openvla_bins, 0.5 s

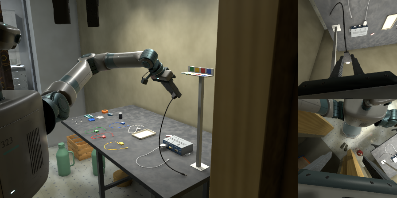R -132 -153 468, 2 97 25, 15 -25 96, 128. L 140 -25 1256, 55 61 57, -61 -18 77, 30. Base. Camera 703, -2 -97 -25

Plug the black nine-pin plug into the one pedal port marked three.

128 128 128 128 128 128 255 118 203 185 98 120 167 0 128 128 128
